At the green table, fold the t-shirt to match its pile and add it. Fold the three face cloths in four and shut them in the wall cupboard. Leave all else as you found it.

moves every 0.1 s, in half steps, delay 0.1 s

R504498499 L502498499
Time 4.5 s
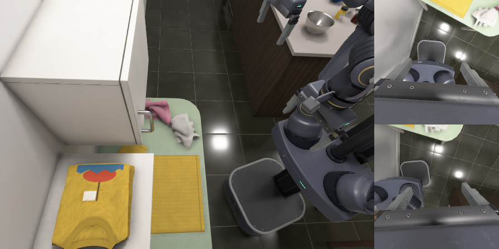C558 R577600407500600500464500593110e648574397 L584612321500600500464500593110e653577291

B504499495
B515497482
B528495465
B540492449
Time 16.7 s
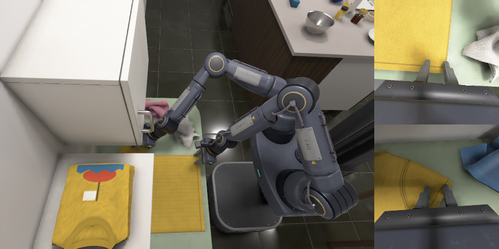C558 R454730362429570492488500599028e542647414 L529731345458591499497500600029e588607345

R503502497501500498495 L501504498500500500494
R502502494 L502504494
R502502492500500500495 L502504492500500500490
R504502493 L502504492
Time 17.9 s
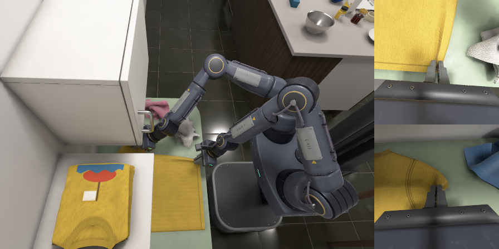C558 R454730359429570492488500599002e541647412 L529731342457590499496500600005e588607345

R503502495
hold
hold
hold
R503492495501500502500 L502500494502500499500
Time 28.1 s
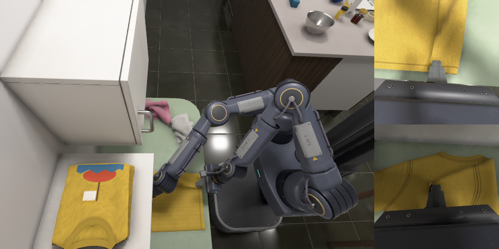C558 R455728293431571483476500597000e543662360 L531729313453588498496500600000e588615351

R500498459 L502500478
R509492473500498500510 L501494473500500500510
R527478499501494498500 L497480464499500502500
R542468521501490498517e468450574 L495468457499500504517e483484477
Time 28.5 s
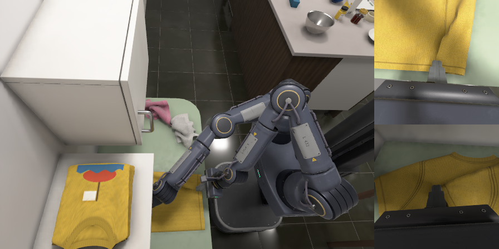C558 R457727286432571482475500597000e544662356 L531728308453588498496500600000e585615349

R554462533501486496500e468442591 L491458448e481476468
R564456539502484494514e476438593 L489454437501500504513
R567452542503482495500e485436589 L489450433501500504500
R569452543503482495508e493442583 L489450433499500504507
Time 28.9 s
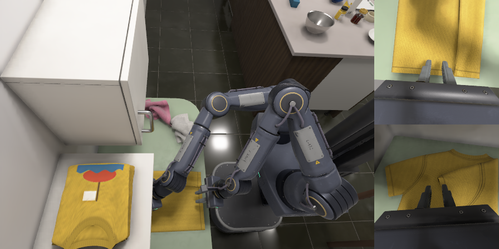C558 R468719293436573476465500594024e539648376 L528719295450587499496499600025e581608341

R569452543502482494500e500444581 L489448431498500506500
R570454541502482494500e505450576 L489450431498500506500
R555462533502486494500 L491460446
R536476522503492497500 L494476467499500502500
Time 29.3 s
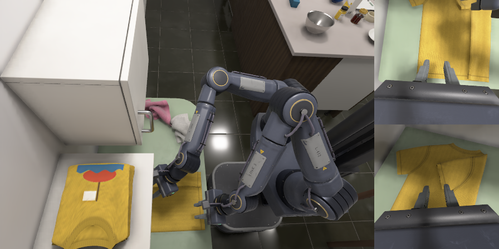C558 R483709302442575469453500588032e540637391 L525709280448585498496500600032e578600329

R518488511501496498500 L498486483
R507494504500498500503 L500494494499500502503
hold
hold
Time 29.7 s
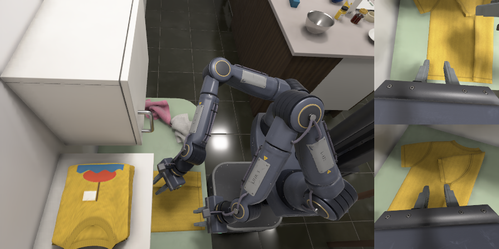C558 R486707304444576468450500587032e540636393 L525706277447585498497500600032e578599327

hold
R502500501500500500503
hold
R502498501
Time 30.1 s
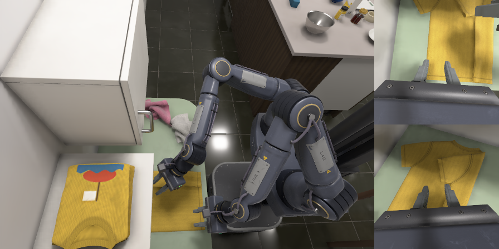C558 R486707304444576468450500587035e540636393 L525706277447585498496500600035e578599327

hold
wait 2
Le503480472
Le507460442
Le508454428
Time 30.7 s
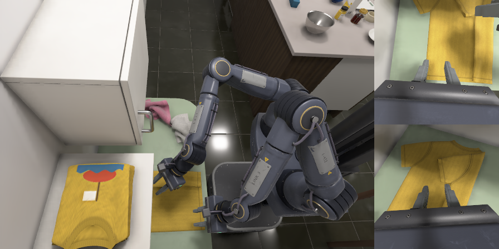C558 R486707304444576468450500587035e540636393 L525706277447585498496500600035e579595321

Le509460426
Le511466426
Le510472430
Le507480442
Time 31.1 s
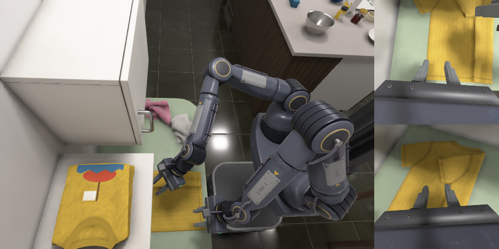C558 R486707304444576468450500587035e540636393 L525706277447585498496500600035e581588306

hold
hold
hold
R518500511501500498500 L489500493499498502500
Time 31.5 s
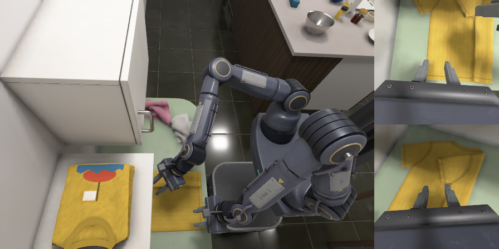C558 R486707304444576468450500587035e540636393 L525706277447585498496500600035e581586302

R533502523501502496500 L474502481501494504500
R550504538503504497500 L460504471500492508500
R564504548503504497500 L448504462499492512500
R570506549502502494500e511484544 L444504461499492512500
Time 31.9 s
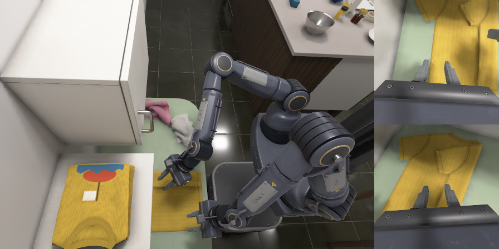C558 R496707311445578470452500588035e542631399 L516707271442582495492500600035e575591302

R573508552503504495500e511486544 L443506458499490512500
R571506552503504495500 L443506458499490512500
R569506545503504495500 L443506458497490512500e460540504
R558510517501504496500 L442508468497490510500e463540507
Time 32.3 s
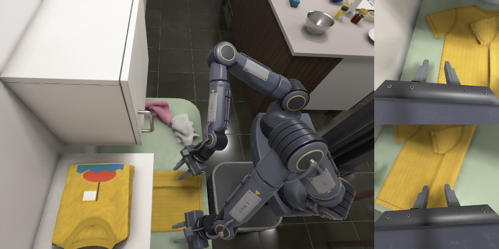C558 R511709321447581473454500589035e545628408 L503709262436576490484500599035e566598302

R549514486501506496500 L441512474498490508500e464542505
R537520452501506498500 L441516482498490506500
R528522431500508500500 L441520489499490504500
R526520424500508500500 L440522491499488504500
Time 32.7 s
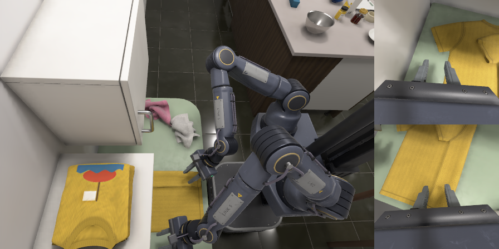C558 R519713313447581476459500591035e542631397 L489713258434573484477500597035e559607302

R526520424502508501500 L440522493499488504500
R525522426499508502500 L440520493499490504500
R526520424499508502500e499534417 L440518491499490504500
R526520422499506502500 L440520491499488504500
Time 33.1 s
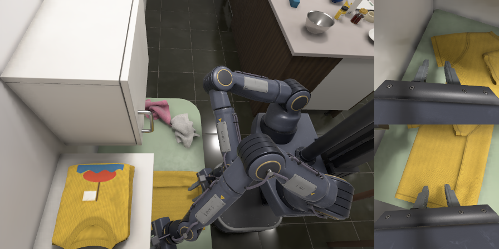C558 R524718296445581479465500594035e541638377 L475718256434572478469500595035e553615301

R525520426500506500500 L440520491499490504500
R525520426498508499500 L439520495499490504500
R525520428498508501500 L444518494499490504500
R518516447 L460514496499492502500
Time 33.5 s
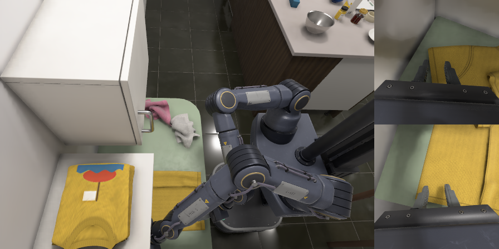C558 R529723279444581482470500595035e544643359 L462723254434570473461499592035e548625297

R512508470500502500500e511518468 L476506496
R504500491500502500500e503512488 L492500500498498501500
R502498499
R502498501
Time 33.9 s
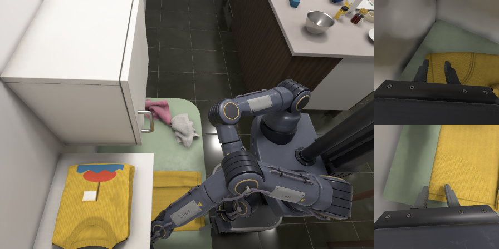C558 R531724275444581483471500596035e546646354 L459724254434570470459500591035e547628297

L502496501
hold
hold
hold
L501496502
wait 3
R501504502 L501504502
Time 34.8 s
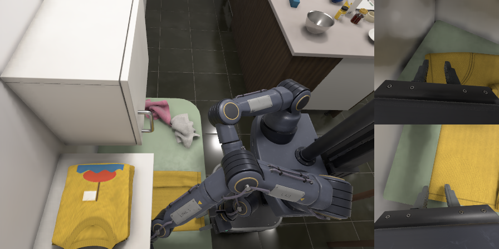C558 R531724275444581483471500596035e546646354 L459724254434569470459500591035e547628297

R501512502 L501512502
R503520503 L501520502500502500500
R503524505500498500500 L501522502
R501520502 L503518503
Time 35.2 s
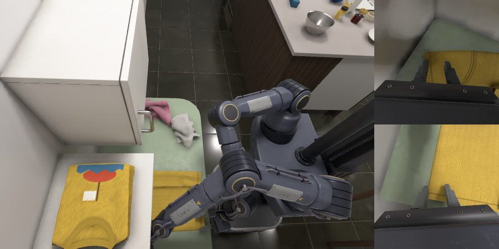C558 R531729275444581483471500596035e545648354 L458728254434569471460500591035e546631298

R501512502 L503512503
R502506501 L501506502
R501504502500500500497 L501504502500500500497
R501502502500500500509
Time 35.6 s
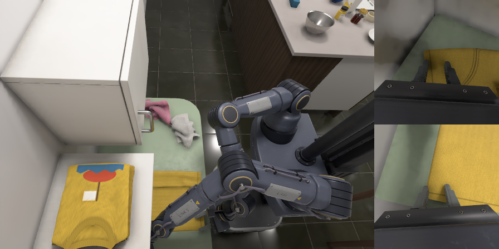C558 R531730276444581483470500595035e545649354 L459730254434569471460500591035e545633299

hold
L502504501500500500490
hold
R502502501 L504504501501500498510
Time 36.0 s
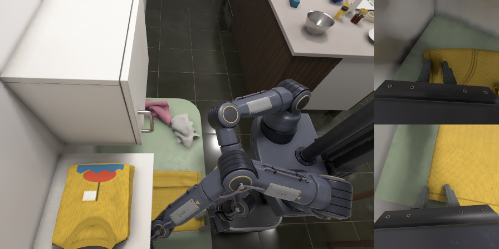C558 R531730276444581483470500595034e545649354 L458730254434569471460500591024e545634299

hold
hold
hold
R502502501500500500494 L502504501500500500505
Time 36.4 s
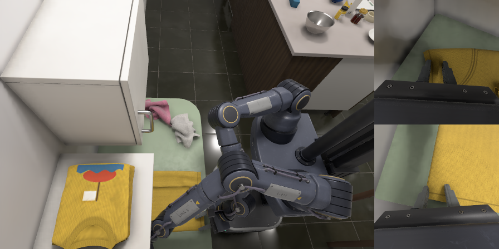C558 R531730276443581483470500596034e546649354 L458730254434569471460500591034e545633298

hold
L504504501
hold
hold
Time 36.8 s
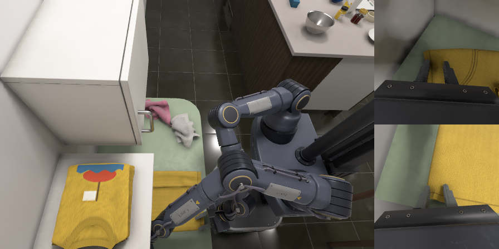C558 R531730276443581483470500596028e546649353 L458730254434569471460500591030e545634299

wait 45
R501502502500500500495 L503504503501500498494
R501502504
R500502506500500500490 L500504506501500498490
R500502508 L500504508
R500502506499500498495 L500504506500500500494
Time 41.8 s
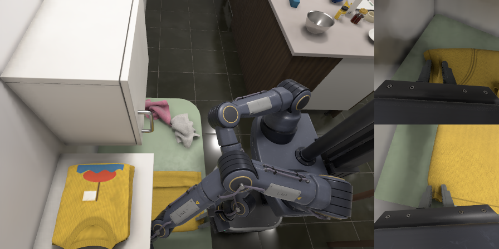C558 R531730276443580483470500596018e545649354 L458730255434569471460500591020e545633299

R500502508 L500504508
R500502508500500500493 L500504506501500498493
R498502508502500501493 L500502508501500498493
R498502508 L503502505500500500495
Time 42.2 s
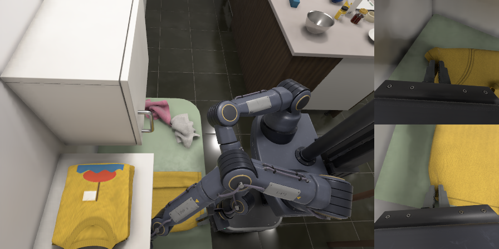C558 R530730277443581482470500595005e545648355 L457730256434569471460500591004e545634299

R497500510 L502502509
R499500512 L500502508
R499500510 L500502508
L500502506
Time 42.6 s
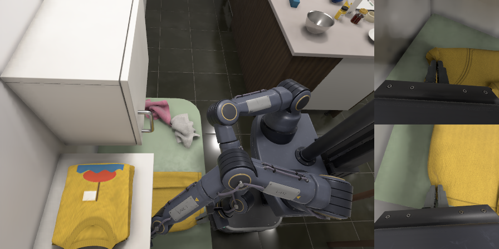C558 R530730279444581483470500595005e544648356 L457730257434569471460500591003e545634300

R499500504
hold
hold
L503500503
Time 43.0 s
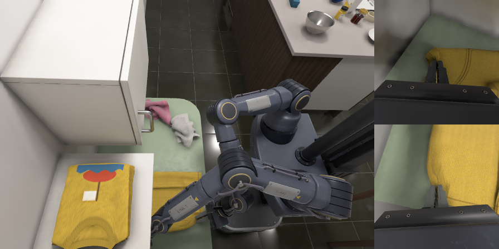C558 R530730279444581483470500595005e544648357 L457730257434569471460500591003e545634300

R501496502496502499500 L503492505499504502500
R501492502494502498500 L502480509497510503500
R503488505493502496500 L500466515494518507500e507488520
R502484507491504496500 L501458519492522508500e509488529
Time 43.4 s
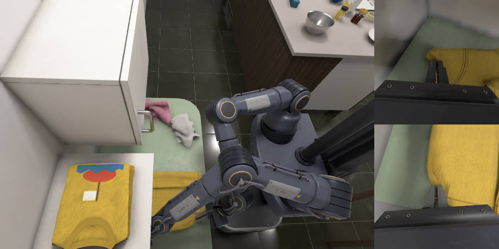C558 R530729279445581481472503596005e544647359 L457726259430567474466501594003e546632303

R502482509491504496500 L501458527494522509500e510490534
R502482509491504496500e492502525 L500462531494520509500e510492532
R501484511491504496500 L501466537494520507500e509492527
R501488513492504498500 L500470541494520507500e509492523
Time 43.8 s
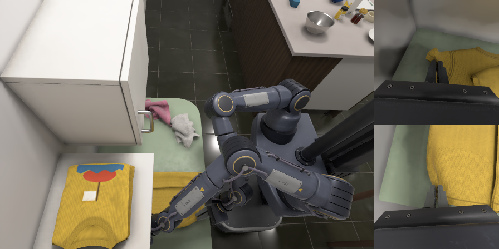C558 R530726281447581477475511596005e542647364 L457718265423561483482504598003e549629310

R501488513492502498500 L501474544497520505500e510490519
R501490513493502496500 L501478544497518505500
R500492515493504496500 L501482546497516503500
R502494515492504498500 L498486547497518503500
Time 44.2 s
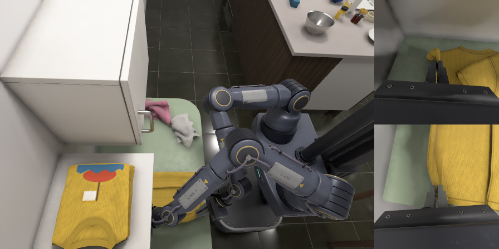C558 R530724284448581473478517596005e540646369 L456713275419558492495506600003e551627315

R500494515492502498500 L500488548498518501500
R501494513492502498500 L500490548498516501500
R500494515494502498500 L500492549498516501500
R502496515495502497500 L500498548496516499500e505504514
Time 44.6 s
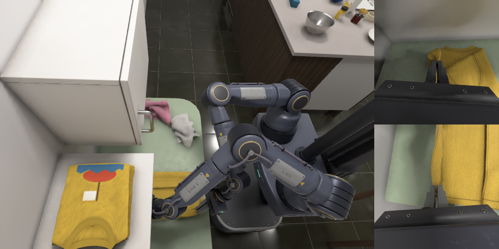C558 R529723287449581470480523595004e539646374 L456712285418557502508508599003e553626317

R500498515493504496500 L501500546496518499500
R502500515492504498500 L500504549496518499500
R503502513492502498500 L501506550497518497500
R501504513492502498500 L502510546495516497500
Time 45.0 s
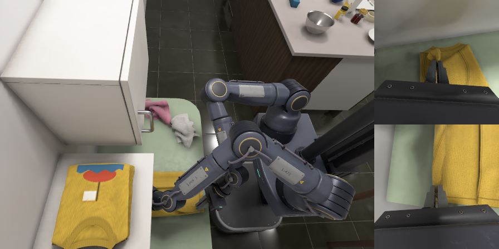C558 R529723290450580467482528594004e539647379 L456713296420559511521511597003e554626319

R501504513490504497500 L499514543495514497500
R501506513490504497500 L500522541495514495500
R501508511491502496500 L501526535496508493500e496516507
R502510509491502496500 L502530532494504492500
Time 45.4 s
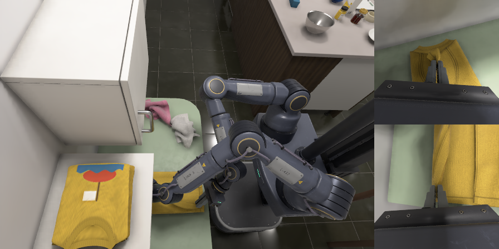C558 R529724293451579462485535592004e538650385 L455717304423562515530514594003e553628321

R502512507490504497500 L501534527492500492500
R503514505490504497500 L501536519492498492500
R501510504492502498500 L501526511496498493500
R501506502 L503518505497500495500
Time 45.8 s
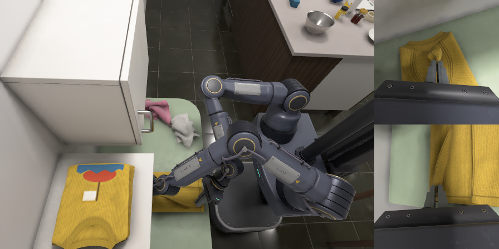C558 R529727294452577458488542590004e538654388 L455725309427568512530517594003e552632321

hold
hold
hold
hold
R500496500500500500517 L502498501500500500519
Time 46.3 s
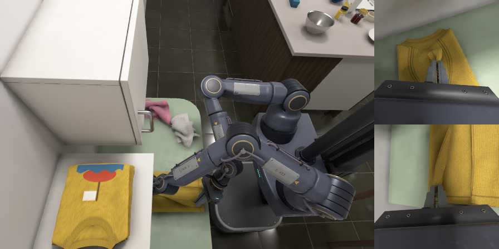C558 R529727294452577458488542590004e538654389 L455726309428568511531517594003e552632321

R501494502 L501496502
R501494504 L503494505
R503492505 L503492505
R503486503 L503486505
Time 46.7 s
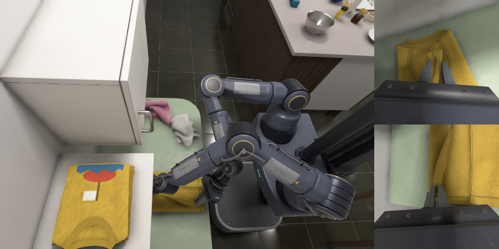C558 R529726295452577458488542590015e538653389 L455725310428568511531517594022e552631321

R502482501500500500505 L503480503
R502476499502500501500 L504474501502498501500
R503476497508500502493 L504474493504498499493e502480486
R505484487520496503500 L507484475507496498500e496484474
